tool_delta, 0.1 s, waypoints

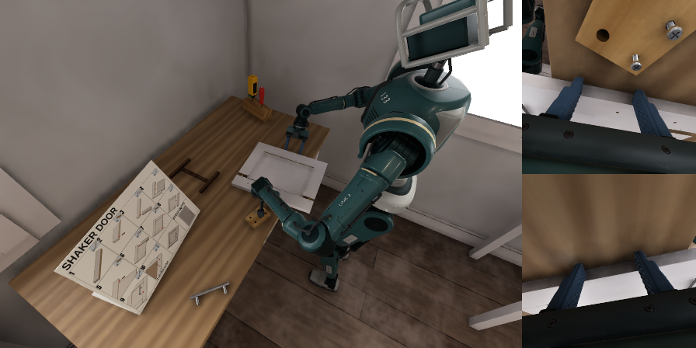R 189 901 951, -17 91 -38, 91 0 -40, 67. L 50 900 636, 16 91 39, -92 -1 40, 67. Base. Camera 1719, 2 75 66, 100 -2 0

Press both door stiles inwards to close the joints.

R500500500501500501500 L493500503501501502500 B501500500
